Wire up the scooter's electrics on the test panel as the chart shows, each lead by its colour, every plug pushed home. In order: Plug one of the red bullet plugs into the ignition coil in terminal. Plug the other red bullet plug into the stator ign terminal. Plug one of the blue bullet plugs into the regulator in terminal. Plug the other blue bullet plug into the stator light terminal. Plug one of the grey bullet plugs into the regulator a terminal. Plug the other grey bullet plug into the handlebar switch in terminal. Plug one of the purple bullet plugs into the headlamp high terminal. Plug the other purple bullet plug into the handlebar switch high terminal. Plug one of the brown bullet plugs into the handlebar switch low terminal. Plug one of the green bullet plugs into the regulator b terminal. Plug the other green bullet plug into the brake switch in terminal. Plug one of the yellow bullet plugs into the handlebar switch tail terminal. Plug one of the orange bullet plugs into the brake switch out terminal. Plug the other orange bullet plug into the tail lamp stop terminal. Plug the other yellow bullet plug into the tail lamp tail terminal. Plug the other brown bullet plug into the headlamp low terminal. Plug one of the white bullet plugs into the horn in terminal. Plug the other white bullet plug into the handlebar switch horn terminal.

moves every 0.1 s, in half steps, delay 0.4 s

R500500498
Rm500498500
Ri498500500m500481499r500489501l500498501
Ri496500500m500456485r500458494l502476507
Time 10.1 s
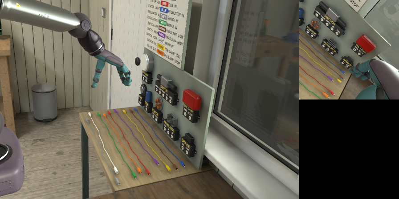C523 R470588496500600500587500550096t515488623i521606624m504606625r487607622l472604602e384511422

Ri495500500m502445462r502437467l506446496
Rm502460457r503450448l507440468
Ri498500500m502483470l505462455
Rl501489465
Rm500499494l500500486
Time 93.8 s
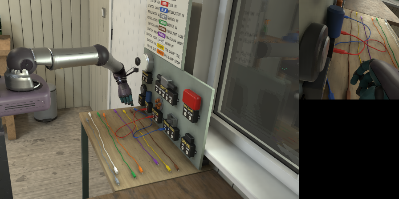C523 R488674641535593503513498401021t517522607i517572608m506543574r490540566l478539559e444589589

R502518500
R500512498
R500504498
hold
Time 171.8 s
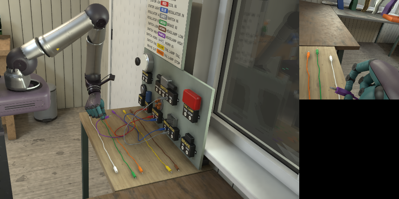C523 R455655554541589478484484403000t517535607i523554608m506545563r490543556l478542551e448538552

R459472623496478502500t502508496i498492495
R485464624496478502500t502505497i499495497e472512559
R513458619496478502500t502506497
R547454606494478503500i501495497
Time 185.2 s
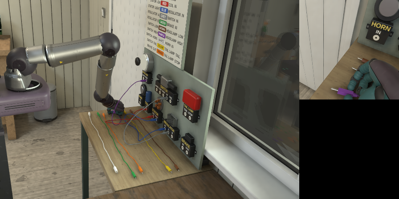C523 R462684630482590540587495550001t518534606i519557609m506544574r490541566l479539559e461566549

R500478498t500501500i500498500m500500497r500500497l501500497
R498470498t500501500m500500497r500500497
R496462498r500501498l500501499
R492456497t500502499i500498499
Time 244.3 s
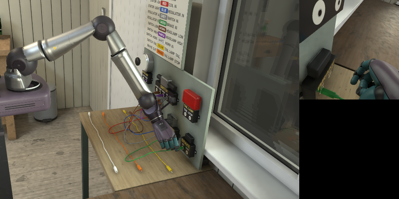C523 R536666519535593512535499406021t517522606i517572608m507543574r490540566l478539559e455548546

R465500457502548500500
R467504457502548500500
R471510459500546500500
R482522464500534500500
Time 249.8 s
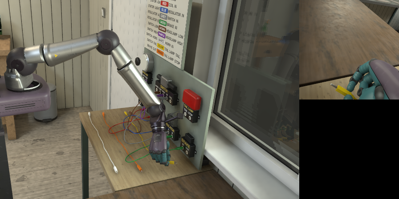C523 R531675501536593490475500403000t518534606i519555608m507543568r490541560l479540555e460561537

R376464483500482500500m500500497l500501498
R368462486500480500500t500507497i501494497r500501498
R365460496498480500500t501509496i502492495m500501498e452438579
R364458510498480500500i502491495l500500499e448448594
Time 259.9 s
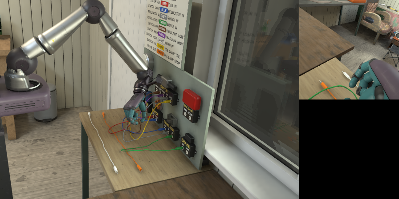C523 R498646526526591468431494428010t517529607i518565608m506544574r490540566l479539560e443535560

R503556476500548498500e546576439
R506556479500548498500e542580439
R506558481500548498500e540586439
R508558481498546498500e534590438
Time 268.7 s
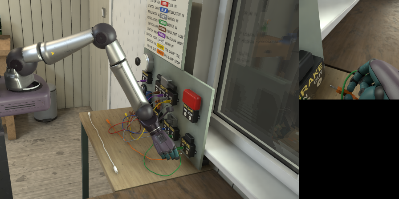C523 R539673511544588519537502407000t518535607i519555609m506545562r490543556l478542550e458553530

R521498510
R517498510t501507497i502492496
R515498510t501508496i502491495
R511500507t501509495i502490494
R509500507t502510495i502489493
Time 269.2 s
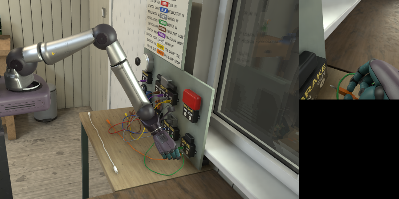C523 R541673512543588519537501407000t517535607i519555609m506545562r490543556l478542550e458554532

R507496507t502511494i502487492
R505494506t503512494
R503490506
hold
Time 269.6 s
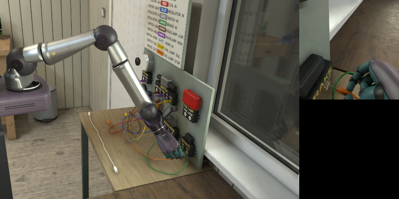C523 R543673513543588519538501407000t517536607i519555609m506545562r490543556l478542550e459556533

R503490506
R501490506
hold
hold
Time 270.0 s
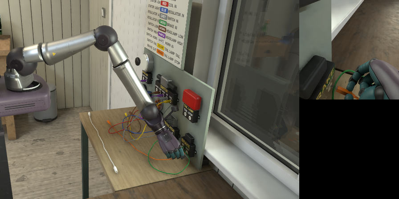C523 R544673513543588519538501407000t517536607i520556610m506545562r490543556l478542550e459556533

hold
hold
hold
R490498499
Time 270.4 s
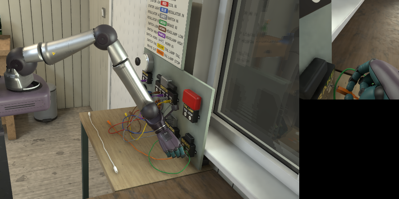C523 R544672513543588519538501407000t517536607i520555610m506545562r490543556l478542550e459555533

R479498494
R469500489
R466500487t501508495i501489493
R475498489500500500500t500506497i500492495
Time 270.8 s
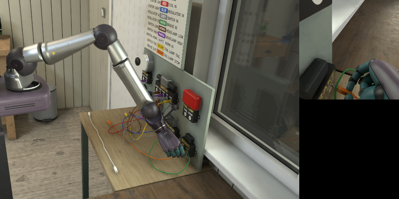C523 R544671513543588519538501407000t517536607i520555610m506545562r490543556l478542550e459555534

R485498494
hold
Rt501506497
hold
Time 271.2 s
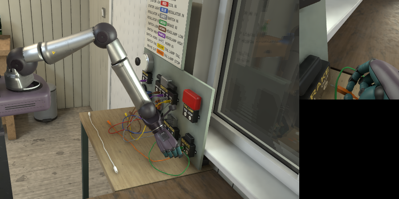C523 R541672512543588519537501407000t518536607i520555610m506545562r490543556l478542550e458553533

hold
hold
hold
R504504504498496500500
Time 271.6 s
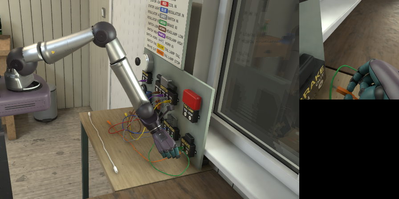C523 R539671511543588519538501407000t517536607i518555610m506545562r490543556l478542550e458552533

R511508505496494498500
R517510508
R519506508498496498500
R517502506
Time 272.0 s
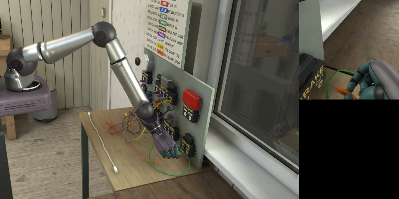C523 R539672511543588519538501407000t517535607i518555609m506545562r490543556l478542550e458552532

R515500506
R513500507t501508496i502491494
R511498507t502509496i502490494
R507496507t502510495i502489493
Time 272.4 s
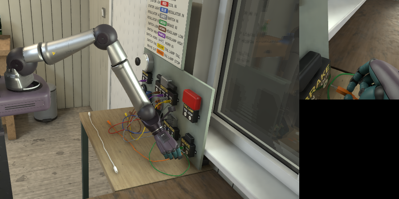C523 R542673512543588518540499408000t517535607i518555609m506545562r490543556l478542550e459555533

R505492506t503511494i503488492
R503490506t503512493i502486491
R503488506
R500490504
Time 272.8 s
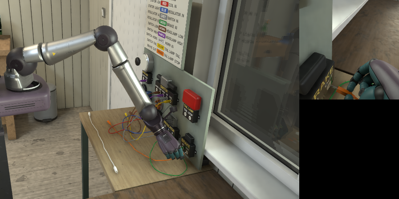C523 R544673513543588519541499409000t516536607i518555610m506545562r490543556l478542550e459556534

R500490504
R500492504
hold
hold
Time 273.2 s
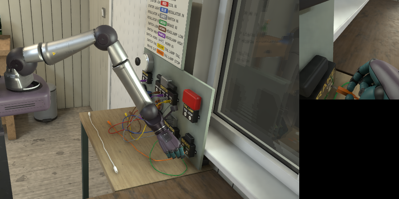C523 R544672513543588519541499409000t515536606i518555610m506545562r490543556l478542550e459556534

hold
R490498499
R477498494
R469498489
R466498487
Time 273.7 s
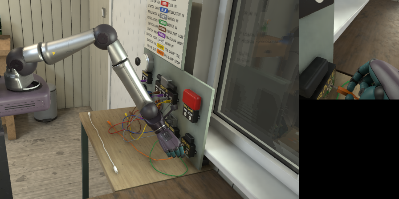C523 R544671513543588519541499409000t515536606i518555610m506545562r490543556l478542550e459555534

R475498491t502509496i502490493
R485498494t502506497i502492495
hold
Rt501506497
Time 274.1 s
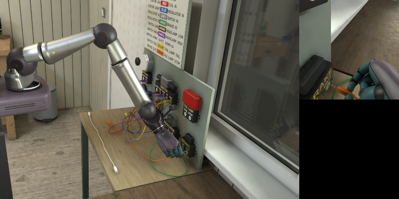C523 R542671513543588519541499409000t517536606i518555610m506545562r490543556l478542550e458553533

hold
hold
R504506504502502500500
R511512505502506502500
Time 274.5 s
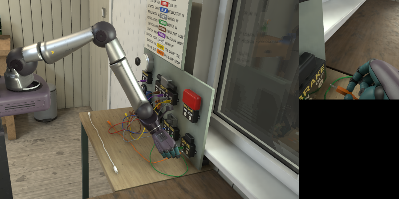C523 R539671511543588519541499409000t517535607i519555610m506545562r490543556l478542550e458552532

R517514508
R519510510
R517504508500502500500
R513502507
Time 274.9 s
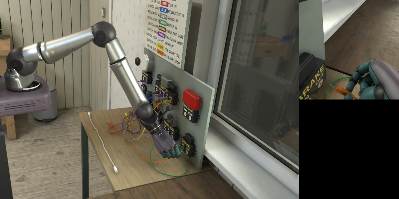C523 R539671511543588519540500409000t517535607i519555610m506545562r490543556l478542550e458552532

R511500507
R509498507t502508496i501491494
R507496507t502509495i501490493
R505492506t503510495i502489493
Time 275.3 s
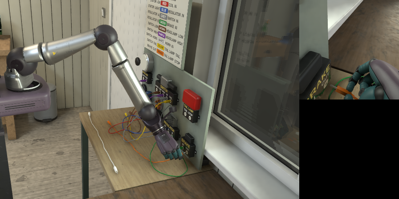C523 R542674512543588518538501408000t517535607i519555610m506545562r490543556l478542550e459556534

R503490506t503511494i502488492
R502488504t503512493i503487491
R500488504
R500488504t503512494
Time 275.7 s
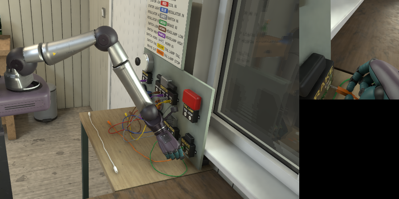C523 R544674513543588518538501407000t515536607i519555610m506545562r490543556l478542550e459557535

hold
hold
hold
R500496502
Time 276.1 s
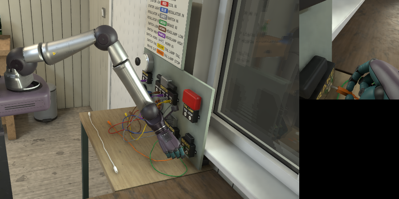C523 R544672513543588518538501408000t515536606i519555610m506545562r490543556l478542550e459556535

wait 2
R488496497
R477496492
R467498489
R466498487
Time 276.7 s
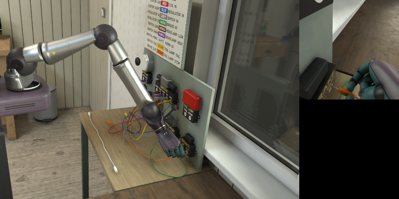C523 R544672513543588518538501408000t515536606i519555610m506545562r490543556l478542550e459555535

R475498491t503509496i502490494
Rt502506497i501492495
hold
hold
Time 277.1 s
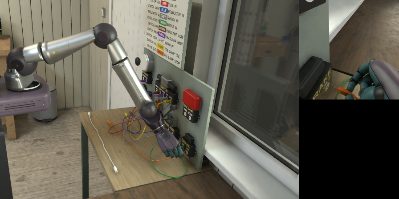C523 R542671512543588518538501408000t516536606i519555610m506545562r490543556l478542550e458554534

hold
R504506502500498500500
R511510505500496498500
R517512506
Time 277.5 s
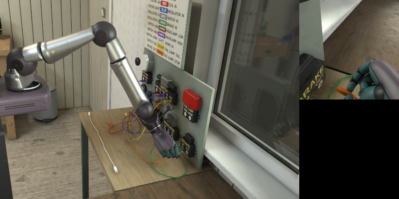C523 R539671511543588518538501407000t516535607i518555610m506545562r490543556l478542550e458552534

R519508508
R517502508
R513500507
R511498505
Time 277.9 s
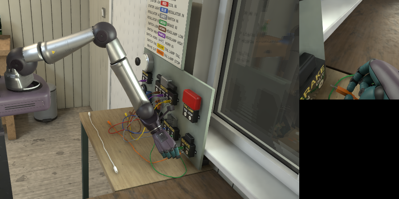C523 R540672511543588519539501408000t516535607i518555609m506545562r490543556l478542550e458553534

R509498505
R507496505t502508497i502491495
R504494504t502509496i502490494
R502490504498500500500t502510495i502489493
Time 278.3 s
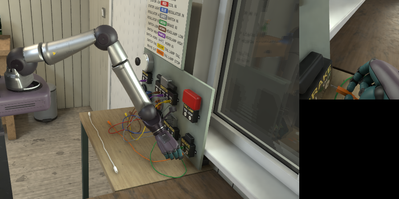C523 R543673513543588519539500408000t516535607i518555609m506545562r490543556l478542550e459556534

R502490504t503511494
R502488504t503512494i501487492
R500490502t504513493
hold
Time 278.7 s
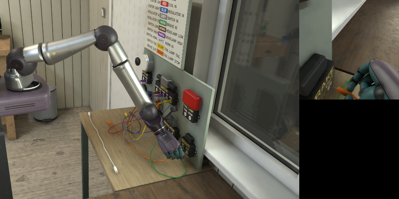C523 R544673513543588519540500408000t516535607i518555610m506545562r490543556l478542550e459556535

Ri500488491
R500494500
hold
hold
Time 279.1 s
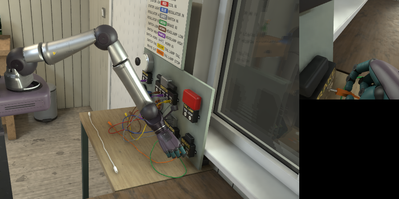C523 R544672513543588518540500408000t514536607i521554610m506545562r490543556l478542550e459555535

hold
R490496497
R477496492
R468496487
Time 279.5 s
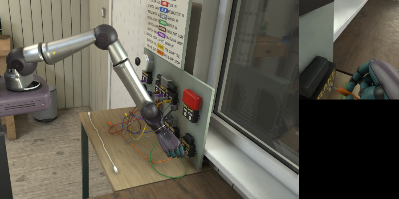C523 R544672513543588518540499408000t514536606i519555610m506545562r490543556l478542550e459555535

R466498485
R475498491t503509496i502490493
Rt502507497i501492495e498496500
hold
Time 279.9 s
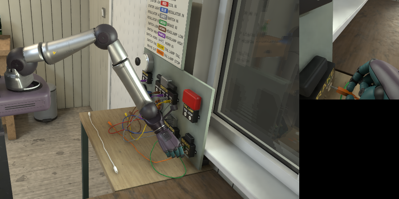C523 R543672513543588518540499408000t515536606i519555610m506545562r490543556l478542550e458554535

hold
hold
R502502500
R508506503
